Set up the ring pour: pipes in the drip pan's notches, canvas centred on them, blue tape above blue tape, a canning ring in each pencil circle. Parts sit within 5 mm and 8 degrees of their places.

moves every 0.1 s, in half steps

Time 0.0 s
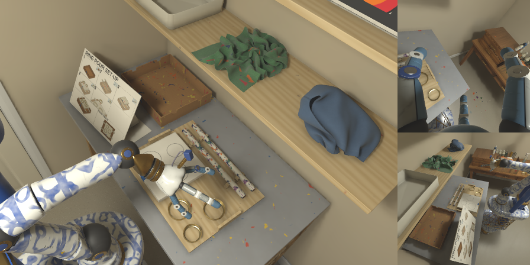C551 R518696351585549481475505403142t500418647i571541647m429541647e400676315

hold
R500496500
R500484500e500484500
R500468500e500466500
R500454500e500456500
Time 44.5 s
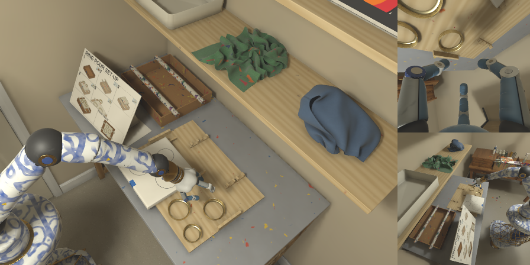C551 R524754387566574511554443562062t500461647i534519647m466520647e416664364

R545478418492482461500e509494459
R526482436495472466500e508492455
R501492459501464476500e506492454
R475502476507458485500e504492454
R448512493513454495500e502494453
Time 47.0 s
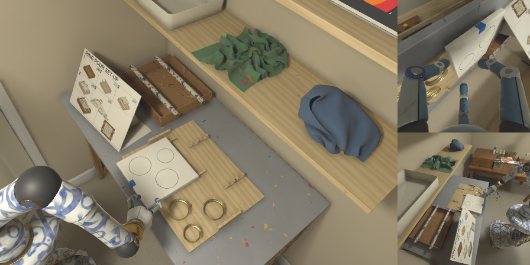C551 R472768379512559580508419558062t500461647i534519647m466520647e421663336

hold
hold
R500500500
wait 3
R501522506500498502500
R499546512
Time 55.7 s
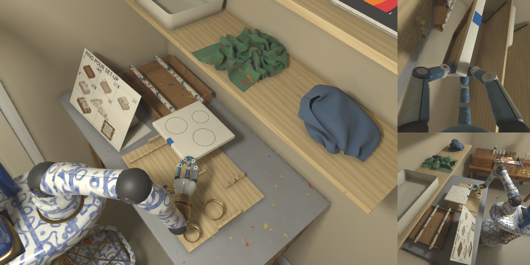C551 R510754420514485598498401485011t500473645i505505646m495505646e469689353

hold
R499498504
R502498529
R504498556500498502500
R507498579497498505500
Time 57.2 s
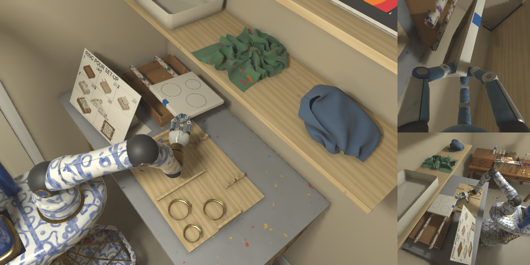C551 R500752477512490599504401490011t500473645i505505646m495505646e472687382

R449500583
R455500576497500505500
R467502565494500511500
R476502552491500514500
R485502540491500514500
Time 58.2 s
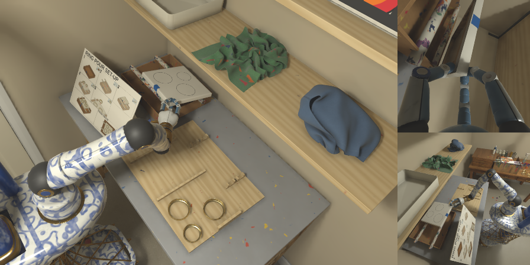C551 R489754498512501599515401499011t500473645i505505646m495505646e468685395

hold
R500498500
hold
hold
hold
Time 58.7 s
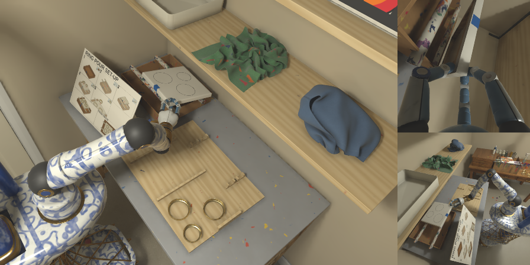C551 R489754498512501599515401499011t500473645i505505646m495505646e468684395

R502506500493498503500
R504512501485494503500
R502514500483494502500
R502514500485494501500
R502514500489496502500
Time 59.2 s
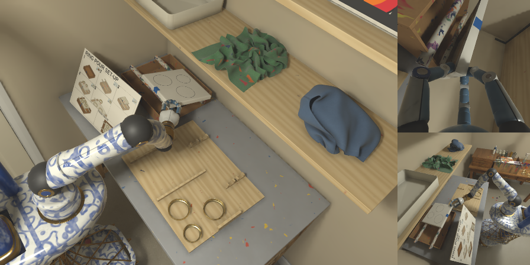C551 R489757499508512599517402511011t500472646i505505646m495504646e467682395

R502514500494498501500t500517493i480487484m520487484
Rt500506498i493496496m507496496
Rt500500499i500501500m499501500
Rt500500499i501502500m499501500
Rm499501500
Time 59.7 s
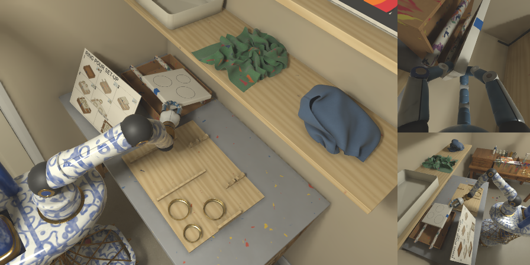C551 R489759499507515599517402513016t500469646i507506646m493505646e467682396

hold
Rt500499500i502501500m498501500
Rt500491500i511506500m489506500
Rt500482500i521511500m479511500
Rt500476499i525513500m475513500
R500498500t500473498i523512500m476513500
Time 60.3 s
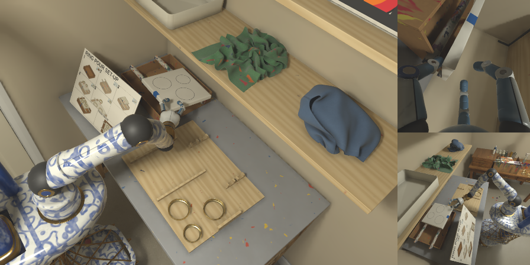C551 R489759499507515599517402513064t500446646i529517647m472517647e467682396

Rt500479498m485508500
Rt500488499
Rt500497500
Rt500502501
Rt500506502
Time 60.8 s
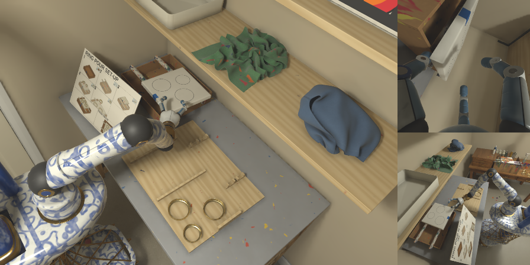C551 R489759499507515599517402513090t500431645i539523646m461523646e467682396

Rt500507502
Rt500508502
Rt500508501
Rt500507501
Rt500506500
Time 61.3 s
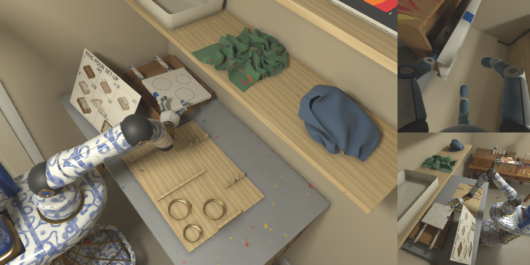C551 R489759499507515599517402513083t500441647i539523646m461523646e467682396

Rt500504500
Rt500503500
hold
Rt500501500
hold
hold
hold
Rt500499500
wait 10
Rt500501499
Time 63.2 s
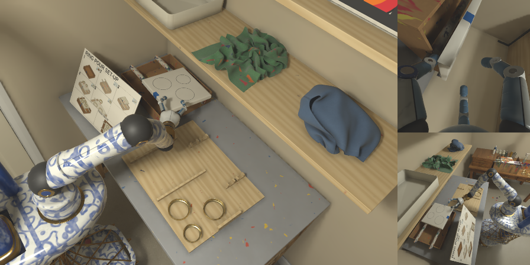C551 R489759499507515599517402513083t500442647i539523646m461523646e467682396

hold
hold
Rt500501500
hold
Rt500501501
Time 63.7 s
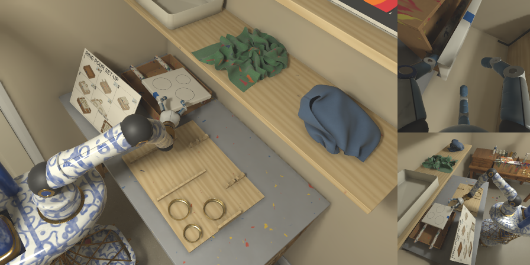C551 R489759499507515599517402513082t500443646i539523646m461523646e467682396

hold
Rt500500501
hold
hold
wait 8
Rt500501499
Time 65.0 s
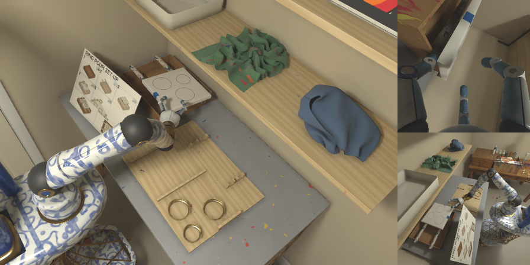C551 R489759499507515599517402513083t500442647i539523646m461523646e467682396

R498498500
hold
R500498500
hold
hold
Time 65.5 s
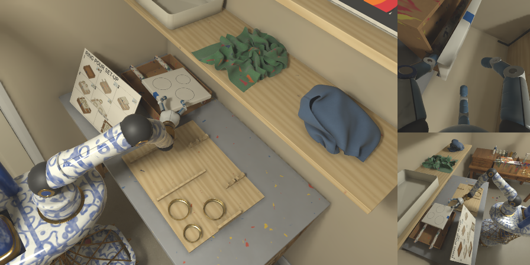C551 R489759499507515599517402513083t500442646i539523646m461523646e466682396

Rt500501501
hold
hold
R498500502495500497500
R495502503486502491500
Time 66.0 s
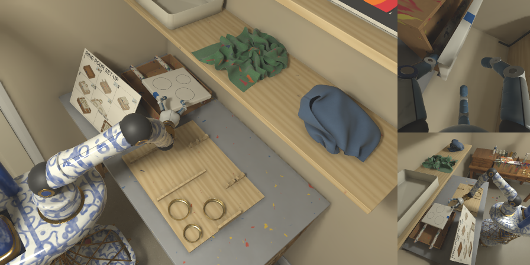C551 R489759499508517598515402516083t500442647i539523646m461523646e466681396

R490504506479502485500
R490502508477500485500
R492504508476500487500
R496506507475502492500t500499500
R498508510474500498500t500499500
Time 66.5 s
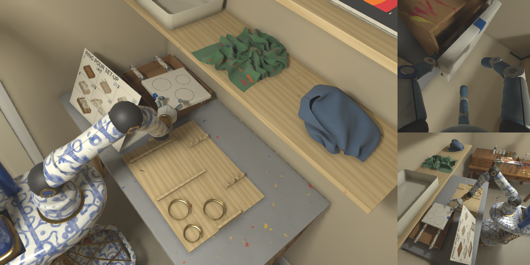C551 R487761501511536593505407536083t500441647i539523646m461523646e459673400

R500508510473500502500
R500508508473500502500t500501500
R501508506473500502500
R499508504472500504500
R500506502472500504500
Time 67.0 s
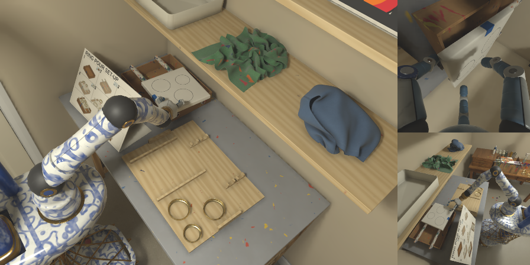C551 R487764503510557581507418557083t500441647i539523646m461523646e455669402

R500504498472500504500
R501500496475500503500t500502500
R500494490479502502500t500503500
R498488483485502501500t500504500
R508476481t500505500
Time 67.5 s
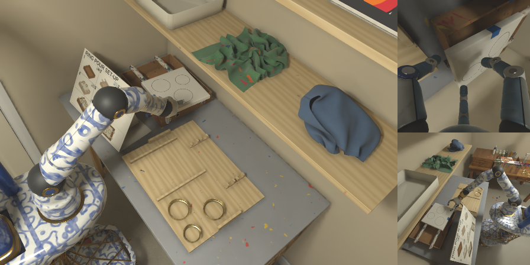C551 R487763500509571570509429570081t500445647i539523646m461523646e449665406

R525468487496500501500t500505500
R538462494494500501500t500505500
R547462500494500501500t500504500
R556466514496500501500t500504500
R564480535498498502500t500503500
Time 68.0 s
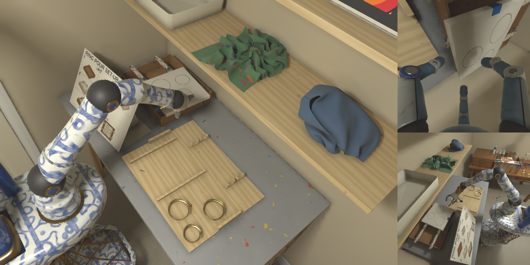C551 R499754500508574567509432573076t500452647i539523646m461523646e444663411

R566490553e525552544
R566496562e531564546
R557500556500500498500e528564541
R545500547
R528500531
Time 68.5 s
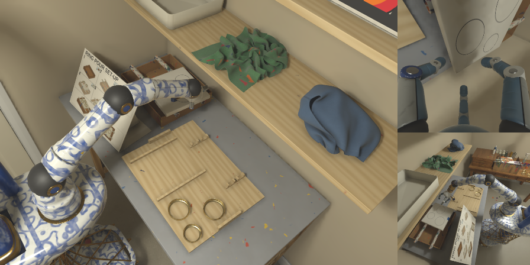C551 R514753514507575566509433574075t500453647i539523646m461523646e450679423

R513500515
hold
hold
hold
hold
hold
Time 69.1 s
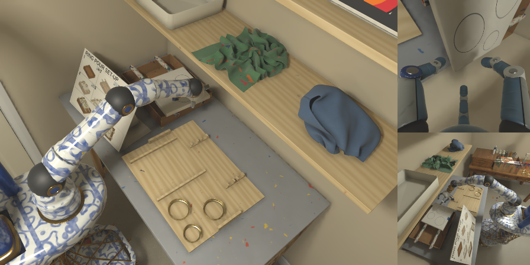C551 R515753515508574567509433574075t500453647i539523646m461523646e451681424

R506514511500504500500
R509530523500508500500
R507540526500508500500
R504536521500508500500
R501528515
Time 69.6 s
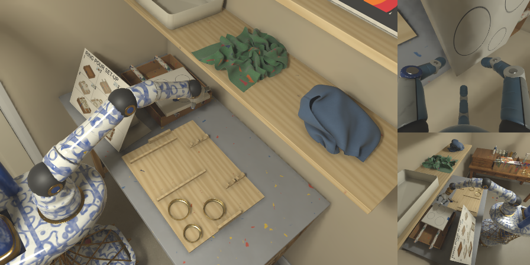C551 R516760520511574566513433573075t500453647i539523646m461523646e451687428

R495524511
R490514516
R487504522
R484500527500498500500
R481500533500496500500
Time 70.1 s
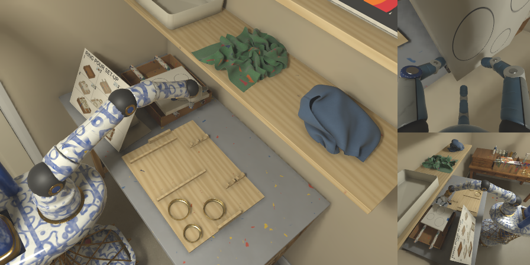C551 R514764525511574566513433573075t500453647i539523646m461523646e450691431

R480498535500496498500t500501499
R483498533500496498500
R483500531500496500500
R484500527500496500500
R488500518
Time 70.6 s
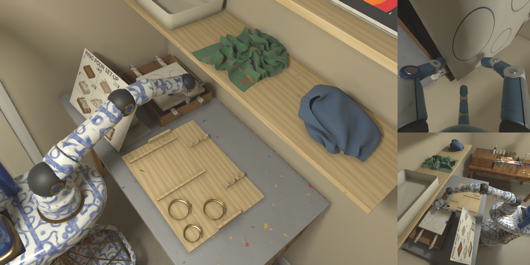C551 R509764533509575566510433574075t500454646i539523646m461523646e448695436

R496498507
hold
Rt500500501
hold
hold
R500500500
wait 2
R497500495
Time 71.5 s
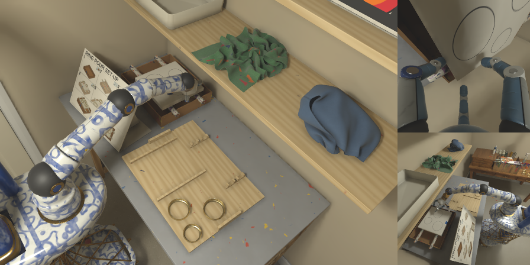C551 R508764534509574566509433574075t500454647i539523646m461523646e448696436

R496500489
R491500486500498500500
R486502489e503480486
R484500499e502486492
R486500507e496496501
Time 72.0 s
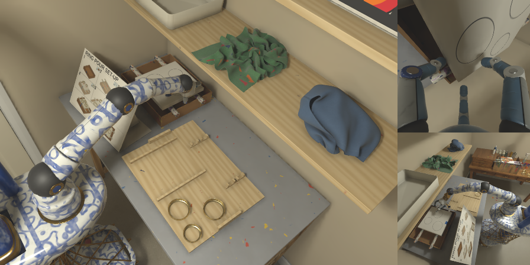C551 R506764532508574566509433574075t500454647i539523646m461523646e448691434

R486500515500498500500e492504508
R486500517
R488500518
R491500514
R494500511t500500499
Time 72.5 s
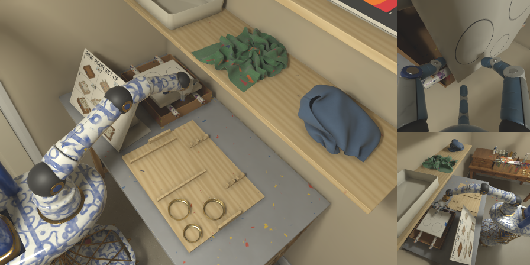C551 R503764536508574566508433574075t500454647i539523646m461523646e446693437

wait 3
Rt500501500
hold
hold
R497500495
R496500491t500500501
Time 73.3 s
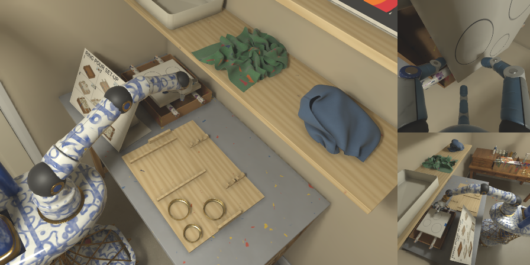C551 R502764536508574566508433574075t500454646i539523646m461523646e446693437

R493498494
R492500500
R492500507
R494500509
R496500509t500500499
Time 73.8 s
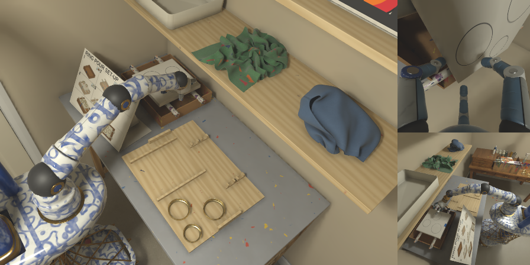C551 R500764537508574566508433574075t500454647i539523646m461523646e445692437

R496500507
hold
hold
Rt500501500
R500498502
hold
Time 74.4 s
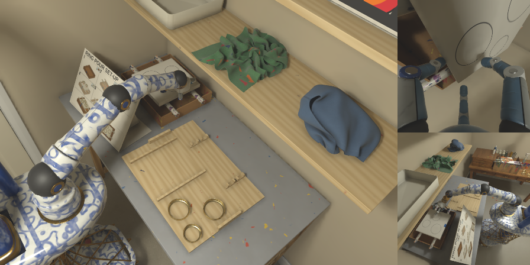C551 R500764538508574566508433574075t500454646i539523646m461523646e444692438

R498500502
Rt500501501
hold
hold
R508490490
R514478481
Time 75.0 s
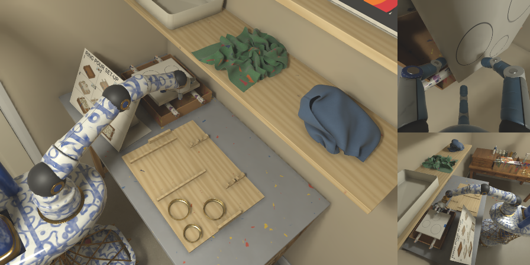C551 R500763537508574566508433574074t500455647i539523646m461523646e444692437

R518466475
R520458476t500499499
R521452472
R523450462
R525464444
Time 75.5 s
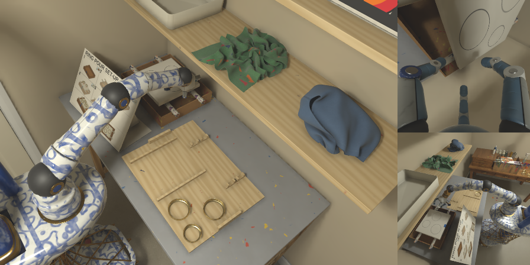C551 R505753530508574567508433574075t500454646i539523646m461523646e445685432

R528482426e517460452
R529498412e523460444
R531506404500498502500
R532510403
R532510403
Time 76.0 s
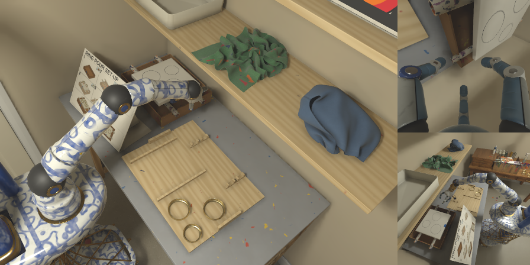C551 R513752507507574567508433574075t500454646i539523646m461523646e450675419

R531510406
R527510416
R521510431
R515506448
R508502473
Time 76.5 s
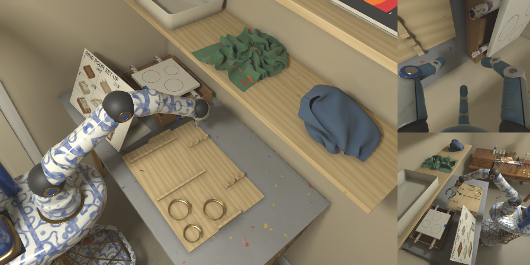C551 R520754487507574567508433574075t500454646i539523646m461523646e453671408

hold
R500500500
hold
hold
R502498500500500498500
R508494500503500495500
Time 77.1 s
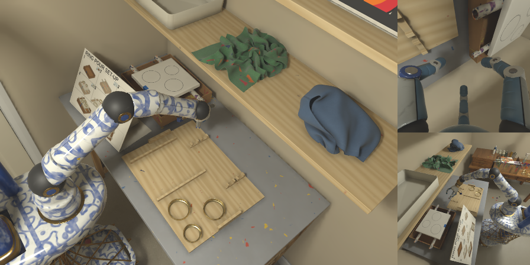C551 R521754486508574567507433574075t500454646i539523646m461523646e453671408

R519488498506502489500
R530480494508502481500
R539472490509504475500e496488489
R549468484510506472500e494486490
R559466472510508465500e495486487
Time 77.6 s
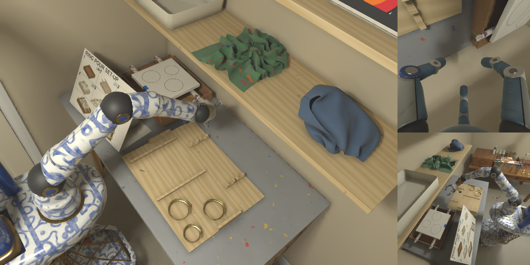C551 R531747484524565572495427568075t500454646i539523646m461523646e453669405

R569466458505512460500e494484480
R574466441497518456500e490482479
R576468425491522457500e490482479
R572474405482524459500e489480477
R566484385473528463500e489478477
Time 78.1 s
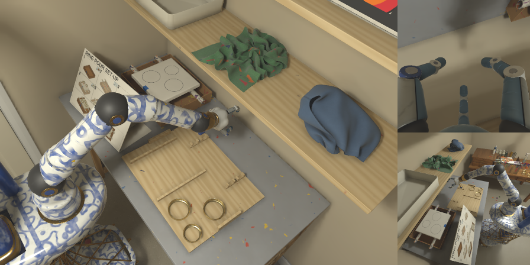C551 R551740464558555561481437575075t500454646i539523646m461523646e451664400

R555494371465530472500e487478477
R539506359459530481500e487480477
R518518354455526492500e484480478
R495528356454524502500e482480480
R476534366456518513500e482482482
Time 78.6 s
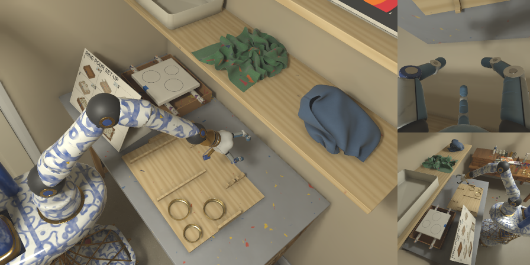C551 R558744427574564523495471595075t500454646i540523646m461523646e448659393

R458542374456514521500e484482480
R443542393463508529500e485484484
R436540410471502530500e485486484
R429538431478496534500e487488485
R430532448484494533500e488488487
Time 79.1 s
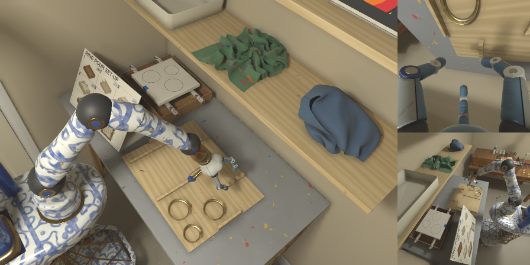C551 R542755402556583502500497600075t500454646i540523646m461523647e443655389

R434528463489492530500e490490490
R444522475494492525500e492494490
R454516486499492522500e493496492
R463512492500492516500e495496495
R474508496500494510500
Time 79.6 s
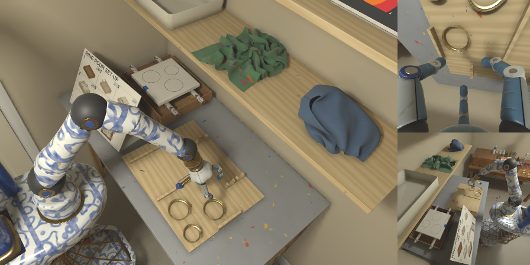C551 R529760397539592503493500600075t500454646i540523646m461523647e441653386

R488502497501498506500
R498500500
hold
hold
hold
hold
